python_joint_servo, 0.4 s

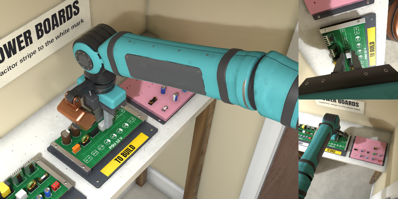R joints -9 12 98 0 71 -88, 750 115 38, 0 0 -100, -99 -14 0, 21. Camera 173 539 873, 48 -48 -73, -68 -73 3
arm.servo_j([-0.165, 0.201, 1.703, -0.002, 1.235, -1.543])
arm.gripper.move(0.021)

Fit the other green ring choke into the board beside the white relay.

arm.servo_j([-0.060, 0.204, 1.672, -0.024, 1.263, -1.642])
